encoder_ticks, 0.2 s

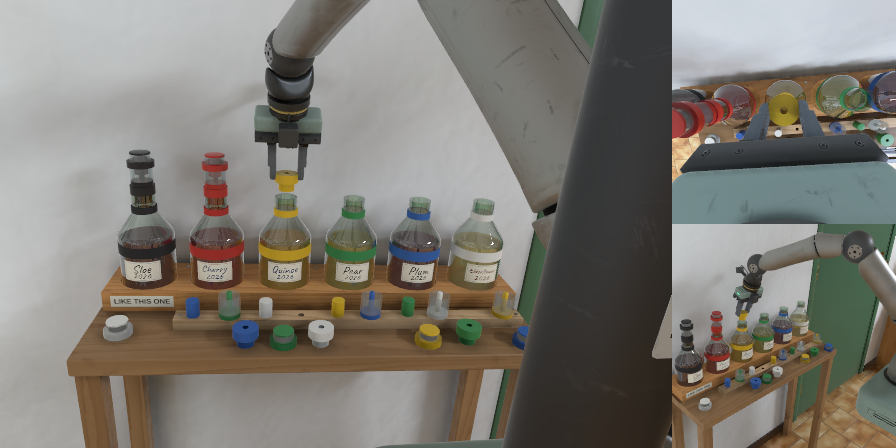R joints -32 38 -14 78 1 47 23, 668 235 996, 34 -1 -94, -3 -100 0, 39. Torso joints 497. Base. Camera -205 273 1228, 92 -14 -35, -13 -99 6
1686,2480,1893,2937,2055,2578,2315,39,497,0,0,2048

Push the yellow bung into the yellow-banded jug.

1686,2480,1893,2937,2055,2578,2314,29,497,0,0,2048
